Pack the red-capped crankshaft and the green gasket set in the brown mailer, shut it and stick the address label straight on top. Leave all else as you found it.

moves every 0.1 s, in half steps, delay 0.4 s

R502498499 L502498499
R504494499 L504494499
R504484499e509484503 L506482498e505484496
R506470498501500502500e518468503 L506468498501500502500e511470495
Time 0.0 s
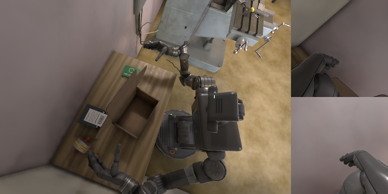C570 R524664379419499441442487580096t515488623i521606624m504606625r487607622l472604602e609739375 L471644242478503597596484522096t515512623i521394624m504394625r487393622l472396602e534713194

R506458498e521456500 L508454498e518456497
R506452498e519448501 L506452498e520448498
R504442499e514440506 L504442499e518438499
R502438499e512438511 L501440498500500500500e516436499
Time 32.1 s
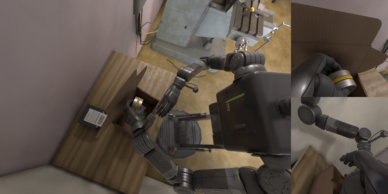C570 R540674294452577459474442423096t515488623i521606624m504606625r487607622l472604602e623680378 L504662295534567566589500454036t515477625i520424626m504428625r488429622l472427609e559670206

hold
hold
L504490499
hold
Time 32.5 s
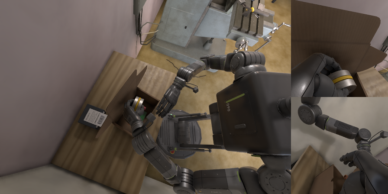C570 R540675294452577459474442423096t515488623i521606624m504606625r487607622l472604602e623680378 L504662296535567566589500453036t515477625i520424626m504428625r488429622l472427609e559670206

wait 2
L501512496
L501532496
L503552495
L503556497
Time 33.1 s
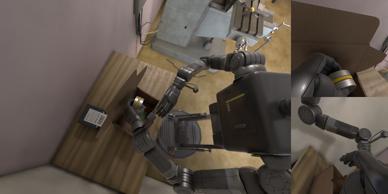C570 R540674294452577459474442423096t515488623i521606624m504606625r487607622l472604602e623680378 L504662296535567566589500453036t515477625i520424626m504428625r488429622l472427609e559670206

L503560497
L503558497
L503558497
L503556497
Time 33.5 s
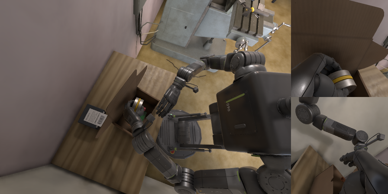C570 R540675294452577459474442423096t515488623i521606624m504606625r487607622l472604602e623680378 L504668296535567566588500453036t515477625i520424626m504428625r488429622l472427609e562672206

L503550497
L501536498502502501500
L501516498
hold
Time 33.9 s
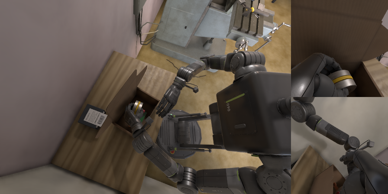C570 R540674294452577459474442423096t515488623i521606624m504606625r487607622l472604602e623680378 L504682296535567566589500453035t515477624i520424626m504428625r488429622l472427609e567676206

hold
hold
hold
L501496498
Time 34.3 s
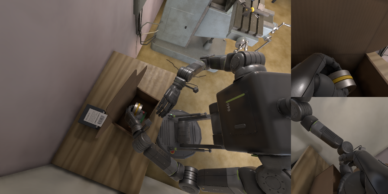C570 R540674294452577459474442423096t515488623i521606624m504606625r487607622l472604602e623680378 L505691296535566566588500453036t514477625i520424626m504428625r488429622l472427609e570679206

L501500498
L501504498t505456480m501509498r500506499
L501504498
L501504498
L501506498
